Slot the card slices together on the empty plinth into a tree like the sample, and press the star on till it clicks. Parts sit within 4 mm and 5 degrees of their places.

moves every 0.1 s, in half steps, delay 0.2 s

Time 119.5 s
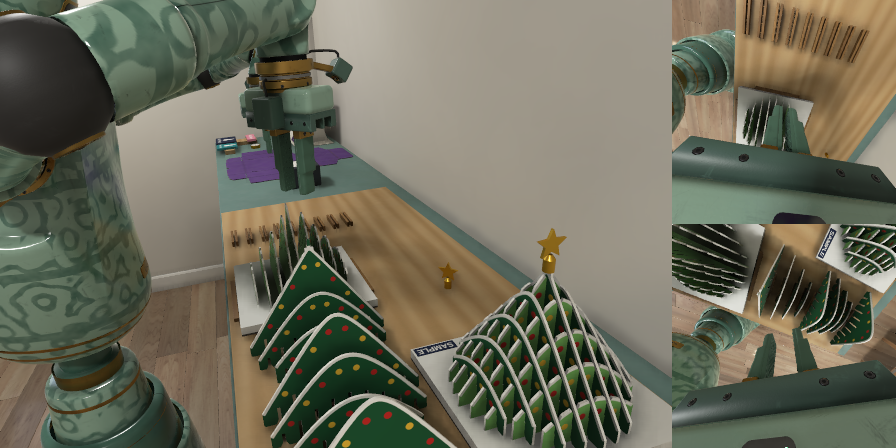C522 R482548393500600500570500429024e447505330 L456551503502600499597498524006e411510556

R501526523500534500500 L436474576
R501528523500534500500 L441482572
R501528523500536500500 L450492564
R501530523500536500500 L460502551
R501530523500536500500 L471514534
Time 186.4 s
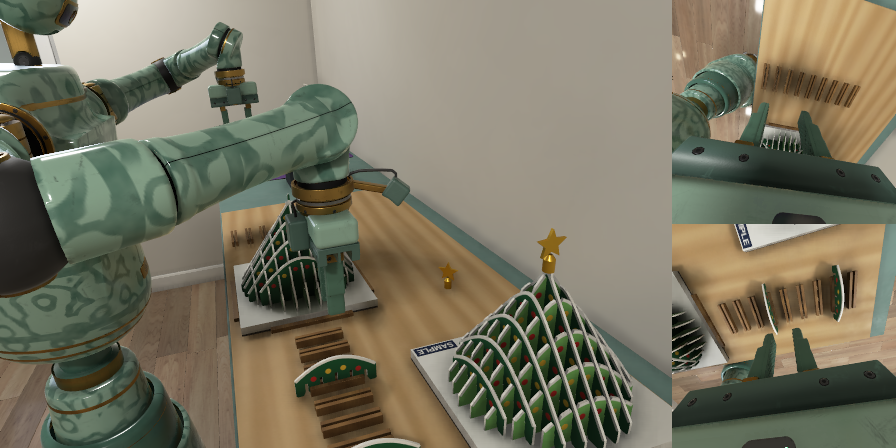C522 R494581362500600500525500403024e437525318 L437551526501600500597499524040e383514572

R520550415
R518552427
R513552445
R508548465
R505538482
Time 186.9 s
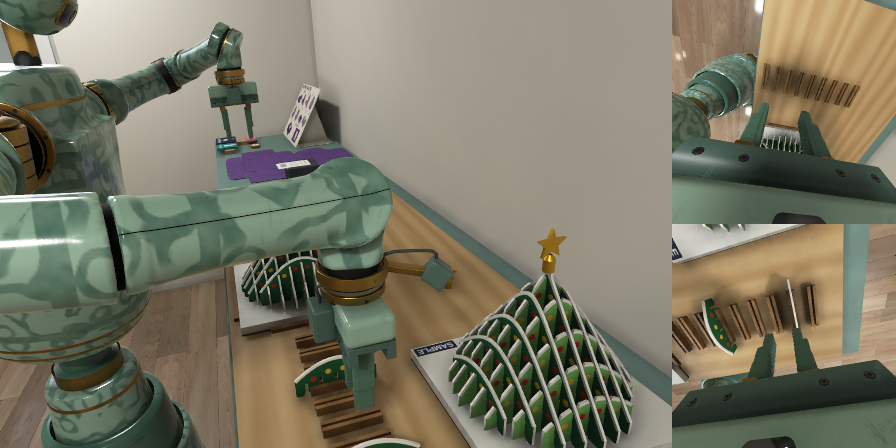C522 R498595342500600500525500403024e432529314 L437551526501600500597499524040e383514572

R501526494
R500514500
R499504502
hold
hold
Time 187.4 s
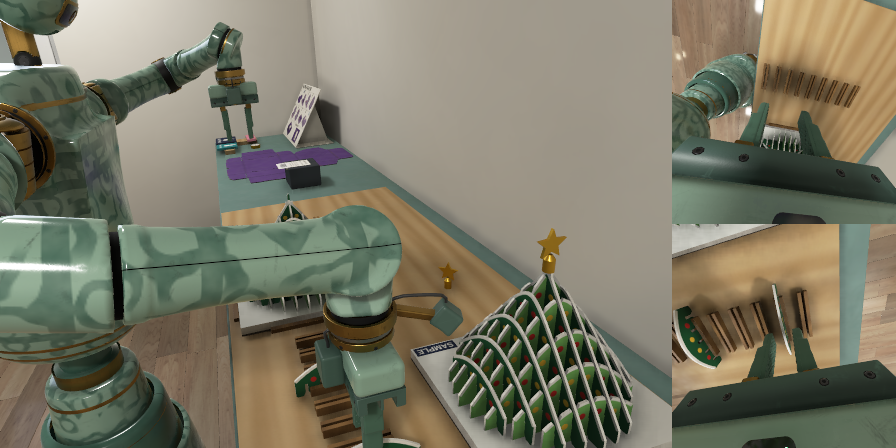C522 R499600341500600499525499403024e433530315 L437551526501600500597499524040e383514572

R500508500
R500518500
R500522500
R500518500501500498500
R498512499
R498504499
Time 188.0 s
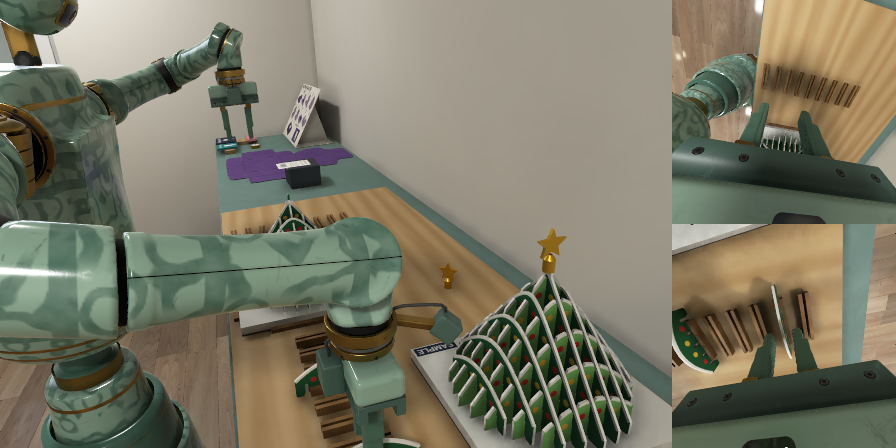C522 R499604341500600499525499403024e433532315 L437552526501600500597499524040e383514572

hold
R499500502498500499476
hold
R500498500
hold
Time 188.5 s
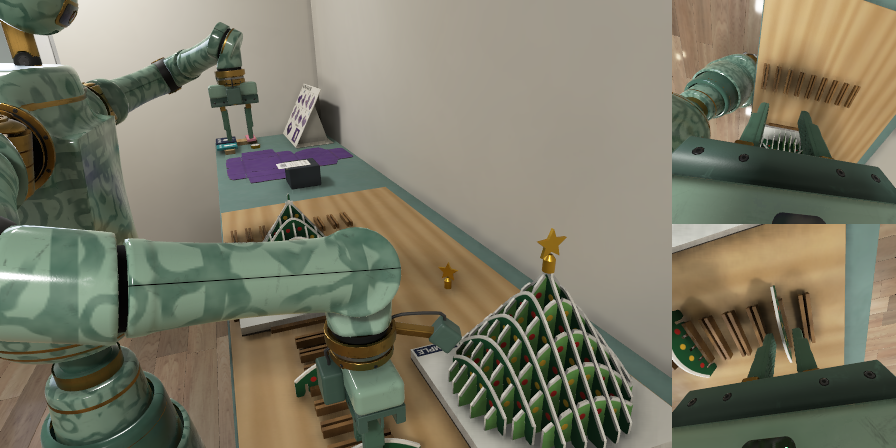C522 R499606341501600499525499403006e433532315 L437551526501600500597499524040e383514572

R500496500
R500484500
R498470503
R495460513
R491452527
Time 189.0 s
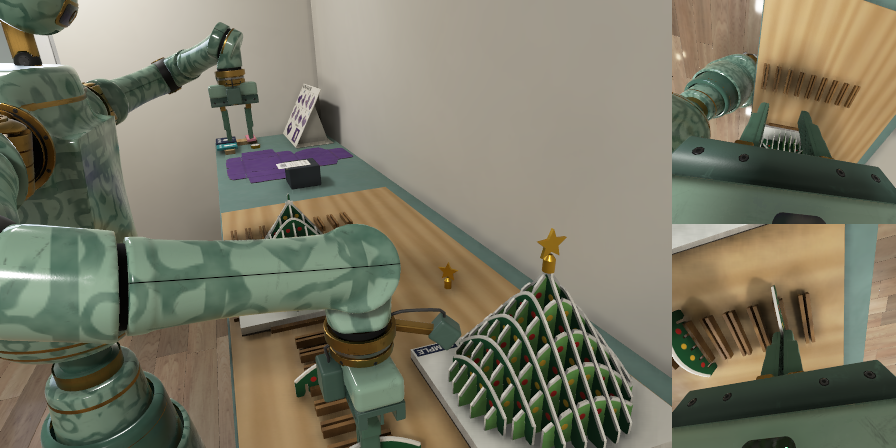C522 R499603341501600499525499403002e432531315 L437552526501600500597499524040e383514572

R485448551
R481450574
R477456590
R475460596501500503500
R474464603
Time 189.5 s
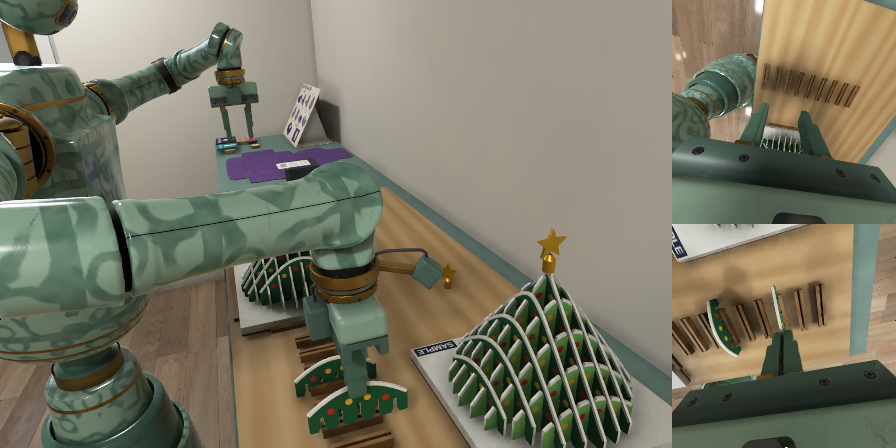C522 R495590354502600499525498403002e435528316 L437551526501600500597499524040e383514572

R473470604
R472474602e542490535
R472474602
R472476602
R473478604
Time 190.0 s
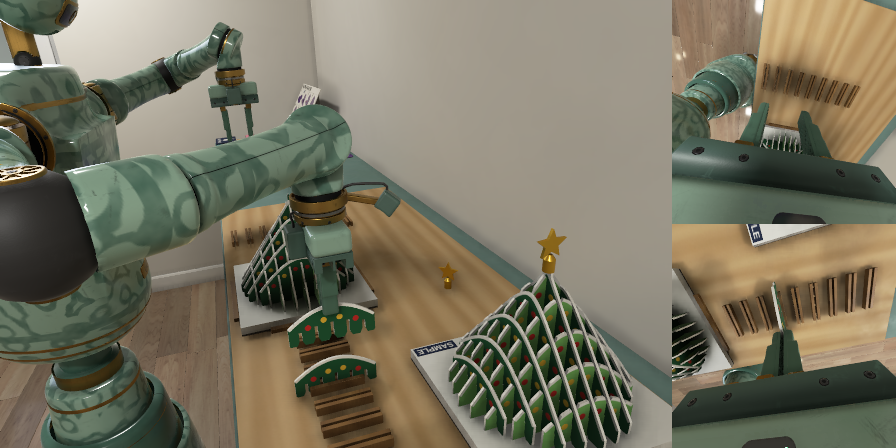C522 R488582382501600499525499403002e446527325 L437551526501600500597499524040e383514572

R472482606
R473486604
R473490600
R476496592
R479506578
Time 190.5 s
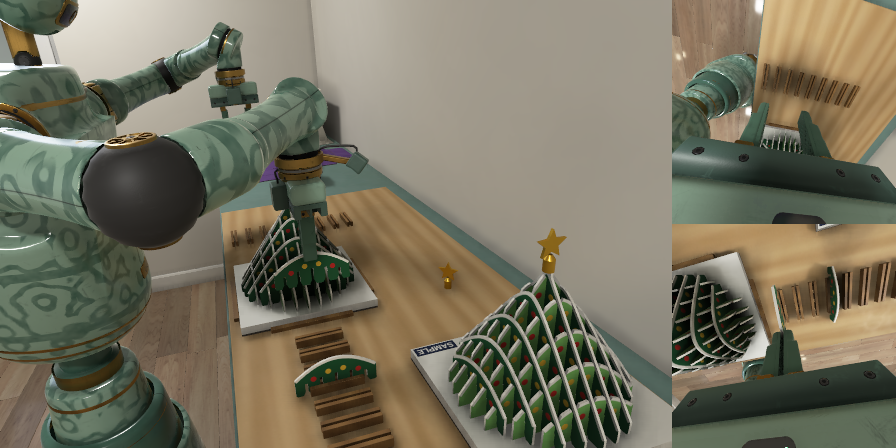C522 R481577411500600499525499403002e460526344 L437552526501600500597499524040e383514572

R482516564
R488524541
R493530524
R497526510
R499520502
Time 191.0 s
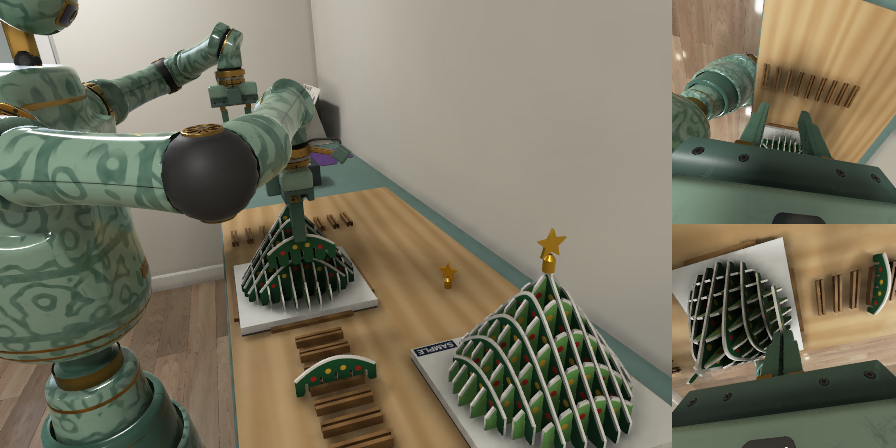C522 R476581429500600500525500403002e465530357 L437552526501600500597499524040e383514572

hold
R498502499
hold
hold
R500506500
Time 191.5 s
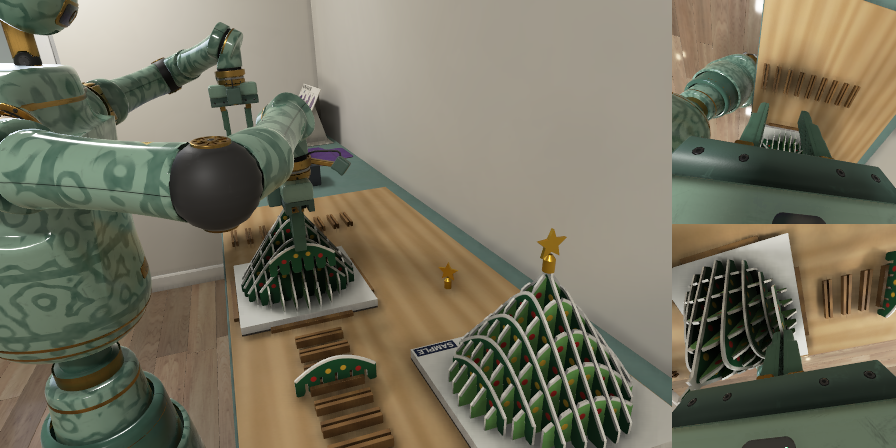C522 R476584429500600500525500403002e465532357 L437552526501600500597499524040e383514572

R498514499
R498522499
R498528499
R500528500
R500524500
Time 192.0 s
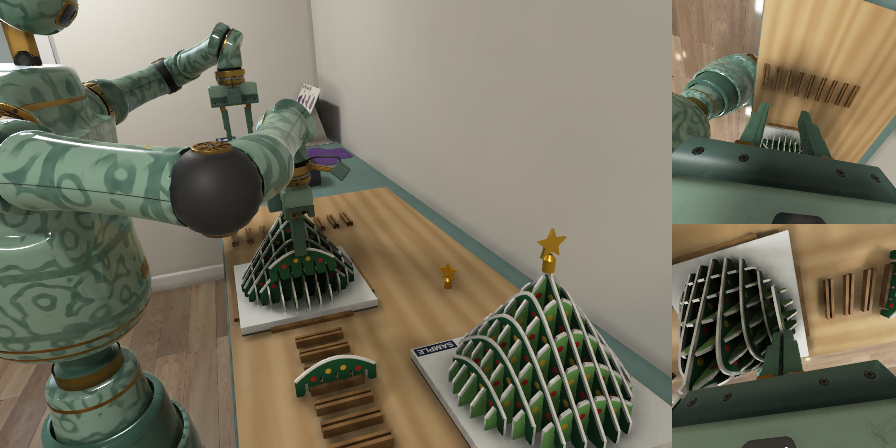C522 R476588429500600500525500403002e465534357 L437552526501600500597499524040e383514572

R500518500
R498512499501500498500
hold
hold
hold
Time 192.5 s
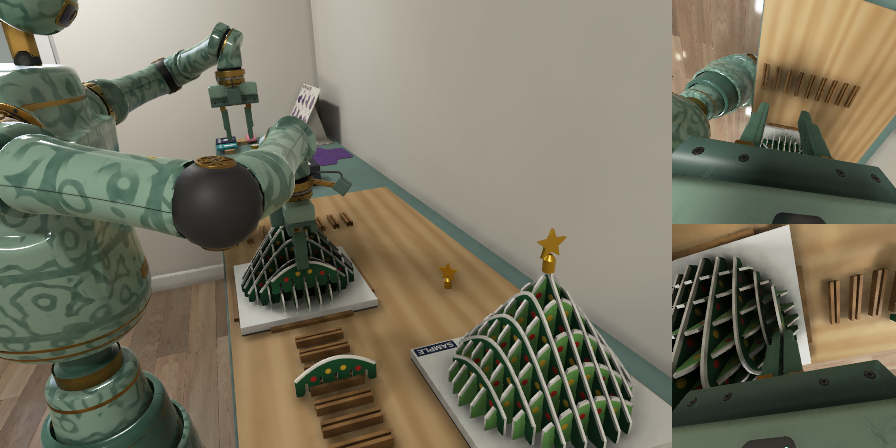C522 R476594429501600500525500403002e464537357 L437552526501600500597499524040e383514572

R500500500500500500510
R500500500500500500505
R498492499
R497478501
R500468496
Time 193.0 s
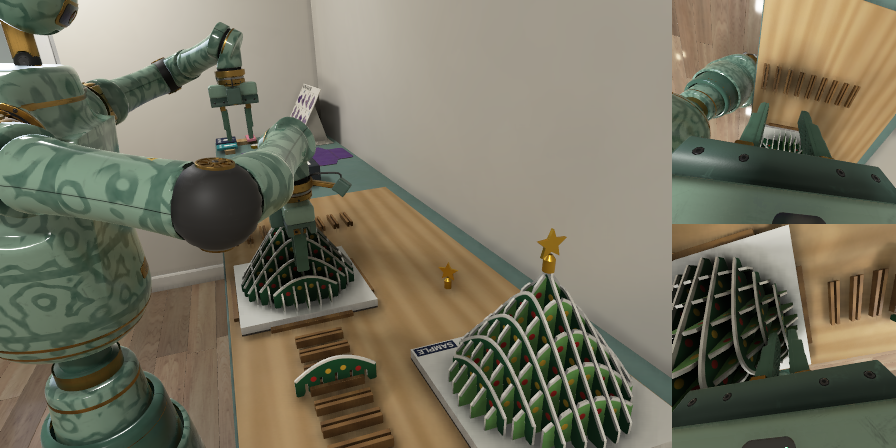C522 R476593429501600500525500403012e464536357 L437552526501600500597499524040e383514572

R502464488
R505466471
R511474451
R519484430
R522496412
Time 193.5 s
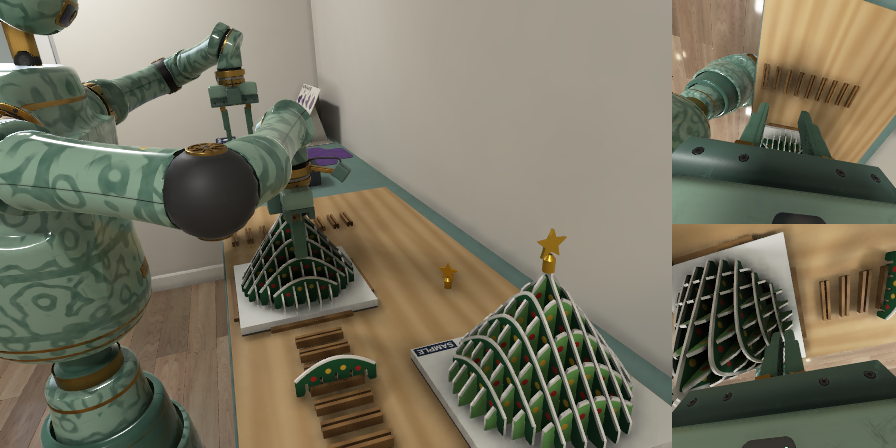C522 R478585423501600500525500403005e463531351 L437552526501600500597499524040e383514572

R524508401
R525514399
R525520399499500502519
R524524401
R523530410
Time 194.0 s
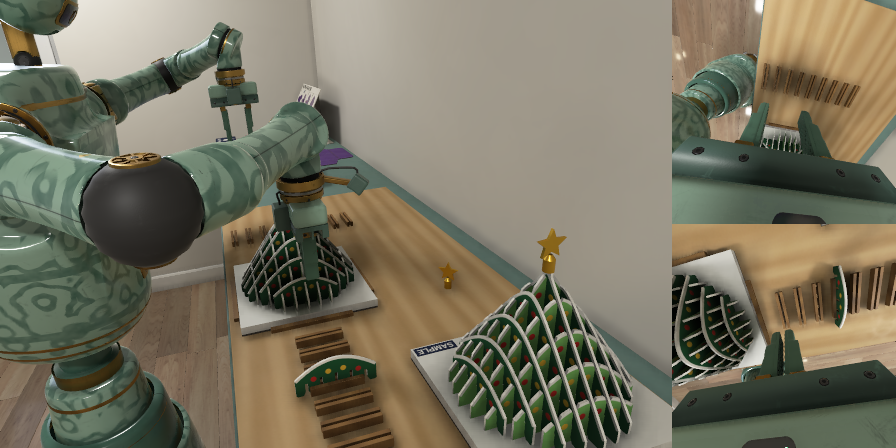C522 R484586400501600501525500403005e451530332 L437551526501600500597499524040e383514572

R520534424
R513538445
R507540467
R505536482
R501524494
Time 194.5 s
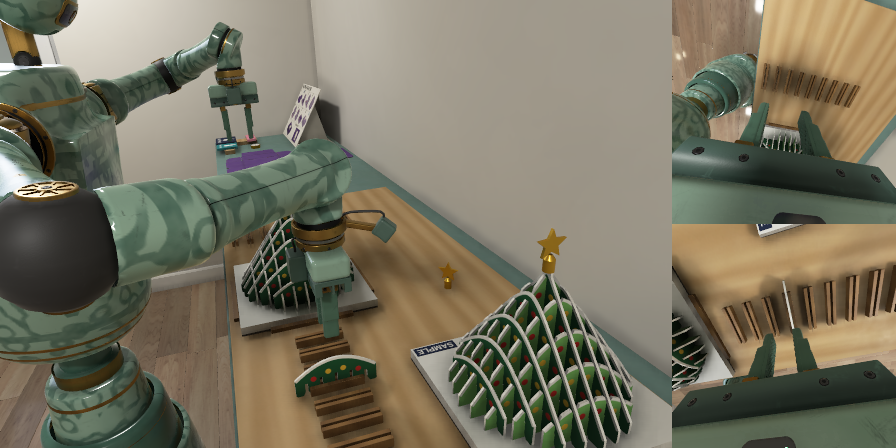C522 R489597379500600500525500403024e443532323 L437551526501600500597499524040e383514572

R498512499
R500504500
hold
hold
hold
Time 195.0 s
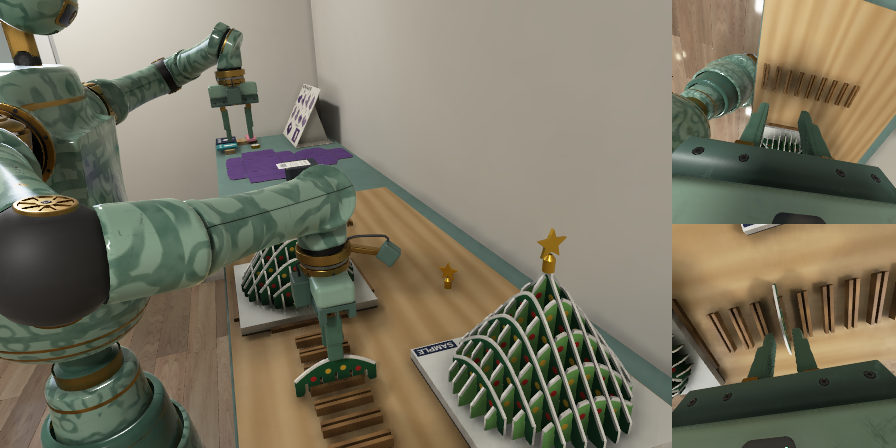C522 R489601378500600500525500403024e443534323 L437551526501600500597499524040e383514572

R497508501
R497518501
R500520500
R500516500
R498510499
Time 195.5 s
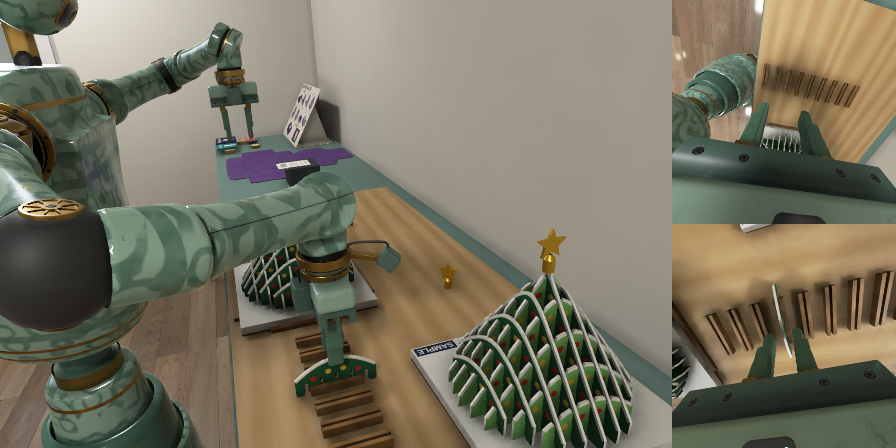C522 R489604378500600500525500403024e443535323 L437552526501600500597499524040e383514572

R498506499
R500502500
hold
hold
R498498499501500498476
hold
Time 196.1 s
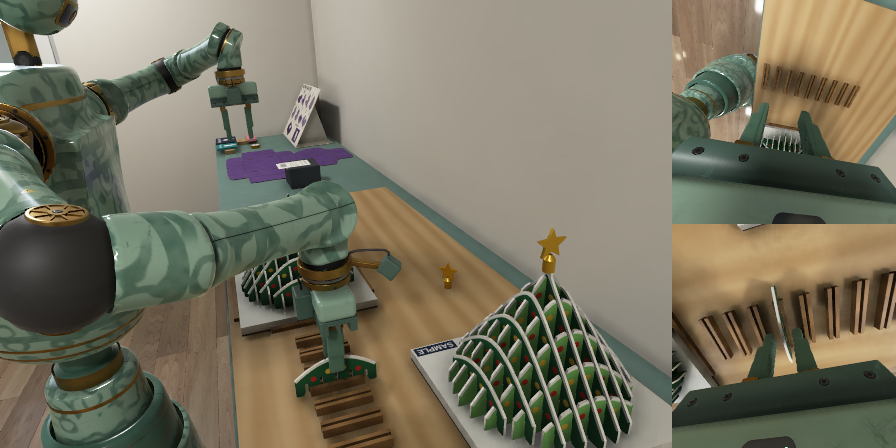C522 R489605378500600500525500403024e443536324 L437552526501600500597499524040e383514572

hold
R500500500
R500498500
R500484500
R499466502
R496446511
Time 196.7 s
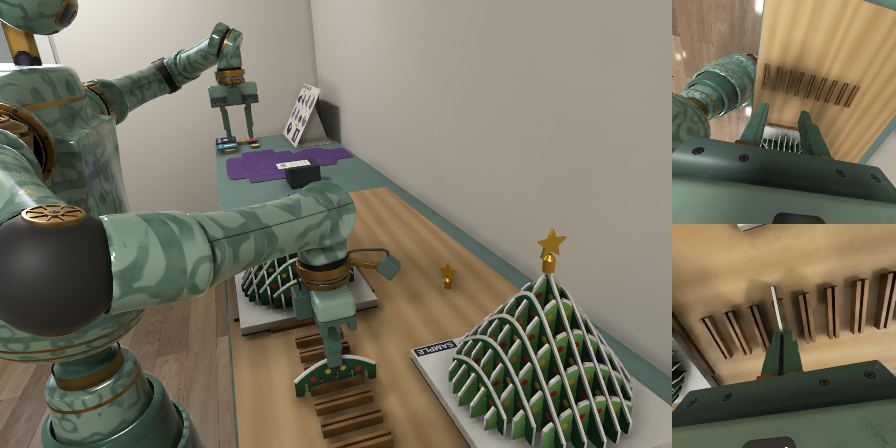C522 R489605378501600500525500403002e443535323 L437552526501600500597499524040e383514572

R493430524
R488420541
R484416557499500502500
R481420570
R481426579
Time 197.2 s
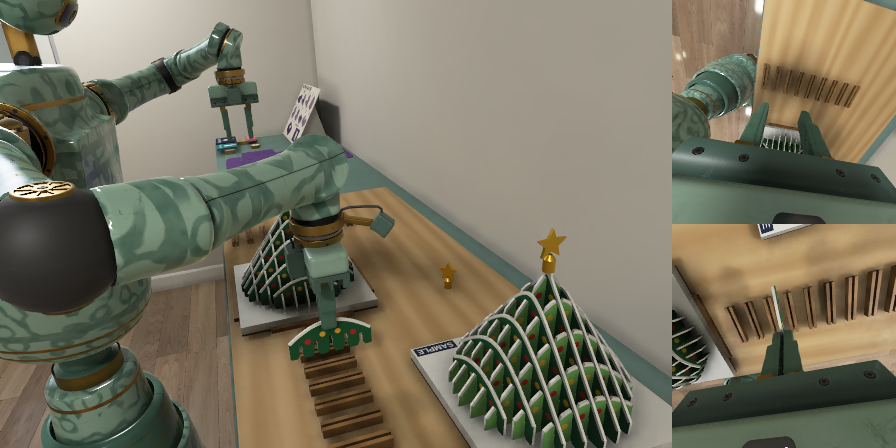C522 R487585387501600500525500403002e446529326 L437551526501600500597499524040e383514572

R478432584
R476436587
R475442589
R477444590
R477446593
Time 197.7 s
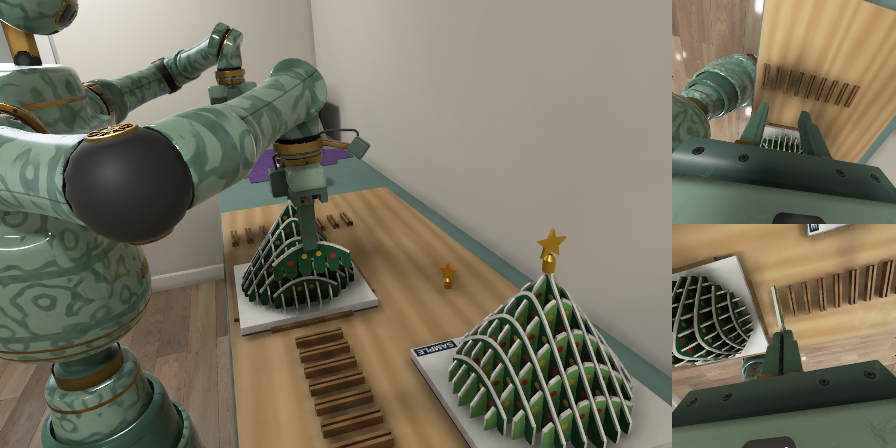C522 R482568407501600500525500403002e458522341 L437552526501600500597499524040e383514572

R476450595
R474456595
R473460597
R473466600
R473478600
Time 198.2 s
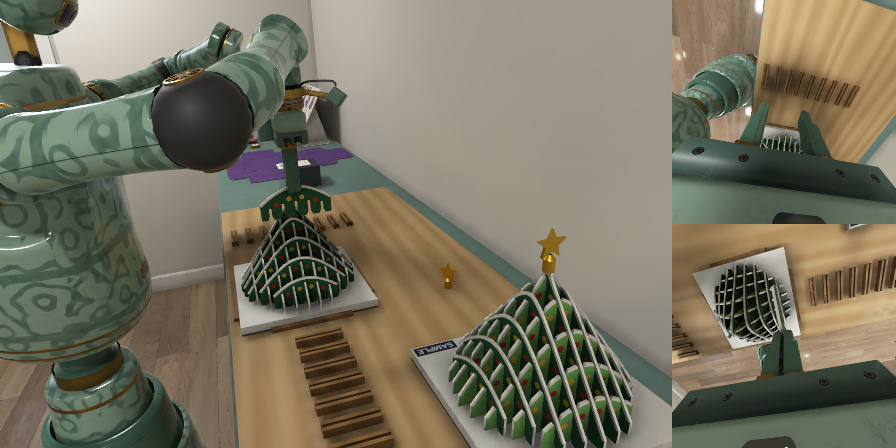C522 R475555433500600500525500403002e466514365 L437552526501600500597499524040e383514572

R474494598
R477510590
R479530578
R484546565
R488566550
